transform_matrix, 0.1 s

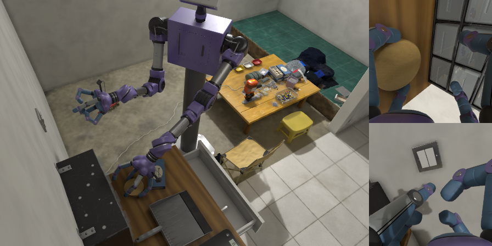R 781 -345 449, 86 -49 10, -17 -48 -86, 14, tips 0 0 179, 34 0 132, 0 34 132, -34 0 132. L 932 9 210, 70 -36 -62, 71 42 56, 136, tips 0 76 179, 80 1 179, 0 -80 179, -76 0 179. Camera 1441 464 1443, -62 -22 -75, -39 92 5
right matrix: -0.474 -0.169 0.864 0.781 -0.727 -0.479 -0.492 -0.345 0.497 -0.862 0.104 0.449; gripper: 0.014; thumb: 0.000 0.000 0.179; index: 0.034 0.000 0.132; middle: 0.000 0.034 0.132; ring: -0.034 0.000 0.132
left matrix: -0.061 0.715 0.697 0.932 0.831 0.423 -0.362 0.009 -0.553 0.557 -0.619 0.210; gripper: 0.136; thumb: 0.000 0.076 0.179; index: 0.080 0.001 0.179; middle: 0.000 -0.080 0.179; ring: -0.076 0.000 0.179

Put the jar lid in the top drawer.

right matrix: -0.474 -0.169 0.864 0.781 -0.727 -0.479 -0.493 -0.345 0.497 -0.862 0.104 0.449; gripper: 0.015; middle: 0.000 0.034 0.133
left matrix: -0.061 0.715 0.697 0.931 0.831 0.423 -0.361 0.009 -0.553 0.557 -0.620 0.219; gripper: 0.122; thumb: 0.000 0.077 0.179; index: 0.075 -0.003 0.179; middle: 0.003 -0.075 0.179; ring: -0.078 0.000 0.179
